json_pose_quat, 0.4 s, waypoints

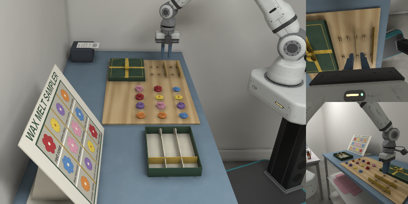R 431 -410 93, -1 0 -100, -95 32 1, 20. Base. Camera 1108 925 721, -36 -78 -51, -92 40 4
{"arm": {"position": [0.431, -0.410, 0.093], "rotation": [0.002, 0.584, -0.812, -0.003], "gripper": 0.020}, "base": [0.000, 0.000, 0.000]}

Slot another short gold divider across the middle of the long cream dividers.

{"arm": {"position": [0.432, -0.410, 0.028], "rotation": [0.002, 0.577, -0.817, -0.003]}}
